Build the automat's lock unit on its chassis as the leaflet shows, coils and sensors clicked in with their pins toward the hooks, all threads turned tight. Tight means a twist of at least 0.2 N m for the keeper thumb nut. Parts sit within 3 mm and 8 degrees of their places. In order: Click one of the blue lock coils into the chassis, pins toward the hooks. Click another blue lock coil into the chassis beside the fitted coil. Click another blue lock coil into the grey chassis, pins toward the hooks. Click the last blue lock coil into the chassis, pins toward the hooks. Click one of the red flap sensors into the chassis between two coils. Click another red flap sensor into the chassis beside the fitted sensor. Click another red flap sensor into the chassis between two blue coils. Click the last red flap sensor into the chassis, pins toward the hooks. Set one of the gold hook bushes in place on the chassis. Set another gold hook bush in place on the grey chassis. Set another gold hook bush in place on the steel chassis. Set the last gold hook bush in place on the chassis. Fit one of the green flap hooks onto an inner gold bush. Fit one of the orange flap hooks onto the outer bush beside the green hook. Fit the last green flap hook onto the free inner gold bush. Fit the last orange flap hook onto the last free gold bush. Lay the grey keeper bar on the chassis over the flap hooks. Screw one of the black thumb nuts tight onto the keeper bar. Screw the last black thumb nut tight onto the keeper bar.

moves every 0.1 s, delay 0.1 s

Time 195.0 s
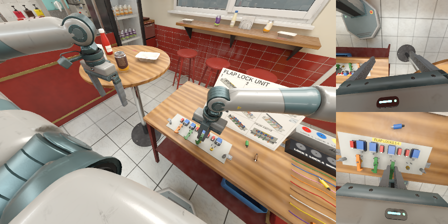C548 R543632323500600500579500439015e621547292 L437588348500600500412500547128e360529314

hold
hold
hold
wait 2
R501499498
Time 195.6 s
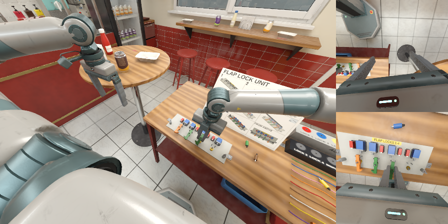C548 R544632322500600500579500439015e621547292 L437588348500600500412500547128e360529314

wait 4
R501499499
hold
hold
R501500499
R502502500
R502504500
R501505500
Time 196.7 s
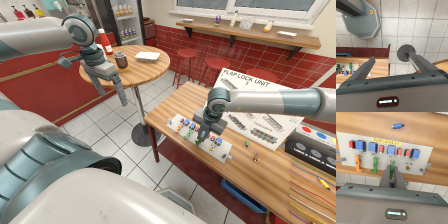C548 R544632323500600500579500439015e621547292 L437588348500600500412500547128e360529314

R501506499
R500506499
R500507499
R500507499
